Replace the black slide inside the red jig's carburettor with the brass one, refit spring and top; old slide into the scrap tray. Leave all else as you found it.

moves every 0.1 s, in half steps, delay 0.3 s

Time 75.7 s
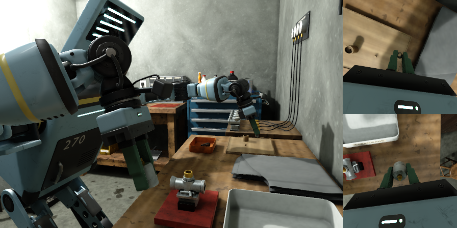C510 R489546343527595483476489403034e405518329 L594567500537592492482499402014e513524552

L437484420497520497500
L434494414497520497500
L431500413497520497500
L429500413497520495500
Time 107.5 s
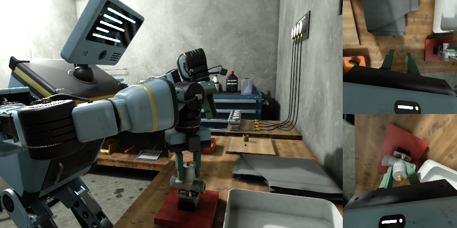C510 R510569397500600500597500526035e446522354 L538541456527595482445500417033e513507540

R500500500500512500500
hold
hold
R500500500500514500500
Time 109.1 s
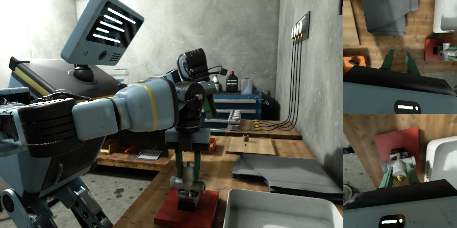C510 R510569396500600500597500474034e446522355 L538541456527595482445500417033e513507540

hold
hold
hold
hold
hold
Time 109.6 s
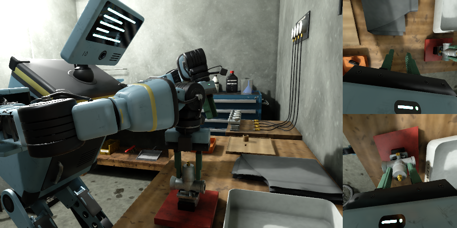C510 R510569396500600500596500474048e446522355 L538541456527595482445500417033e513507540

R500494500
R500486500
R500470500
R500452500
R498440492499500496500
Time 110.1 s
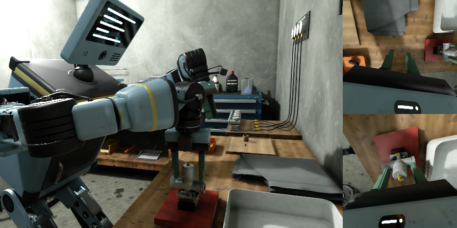C510 R510569396500600500596500473056e446521355 L538541456527595482445500417033e513507540

R491438479499500494500
R485444458496500491500
R477454435495500485500e451478456
R471462418491500479500e432478443
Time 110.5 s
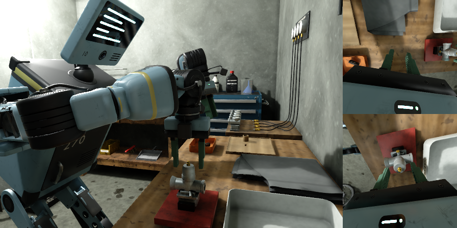C510 R510560396501600499596499473056e446517355 L538541456527595482445500417033e513507540

R468466411491500477500
R468466411491500477500
R469466415491500479500
R474474430492500483500
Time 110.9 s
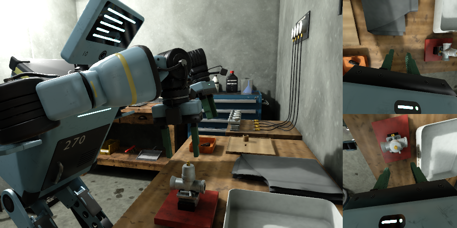C510 R505549383512599495596487473056e435512346 L538541456527595482445500417033e513507540

R483482453495500487500
R492490473
R497496488498500498500
R500500498
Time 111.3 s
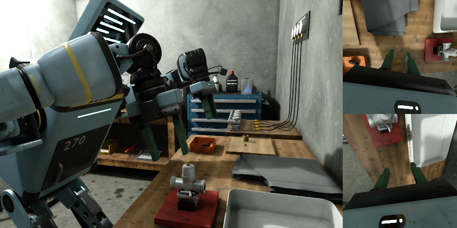C510 R498542365527596489592471475056e419512336 L538541456527595482445500417033e513507540

hold
hold
hold
hold
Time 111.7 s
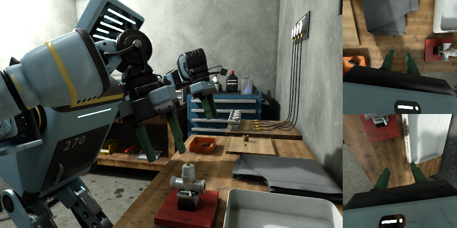C510 R497541362530594487591467475056e416513334 L538541456527595482445500417033e513507540

hold
hold
hold
hold
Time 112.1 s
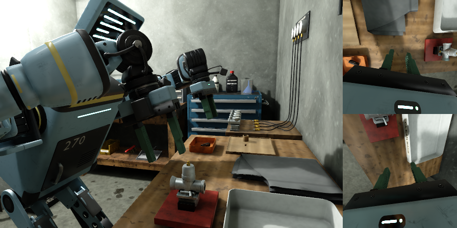C510 R497541362530594487591468475056e416513334 L538541456527595482445500417033e513507540

hold
hold
hold
hold
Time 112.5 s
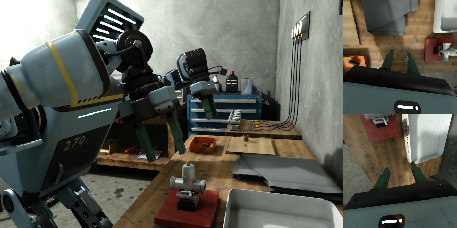C510 R497541362530594487591468475056e416513334 L538541456527595482445500417033e513507540

done
